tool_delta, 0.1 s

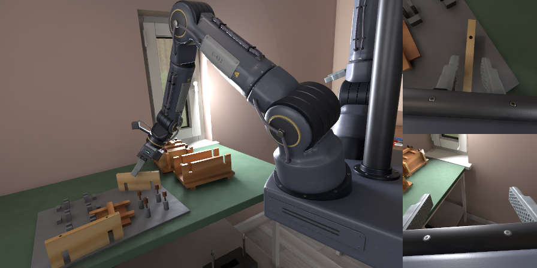R 545 32 957, -75 36 56, 57 -8 82, 110. L -257 292 731, -63 78 2, 3 1 100, 31. Base. Camera 376, -2 24 97, 100 8 0

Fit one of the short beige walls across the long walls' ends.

R500500500500500500500 L488500513500500500500 B500500500
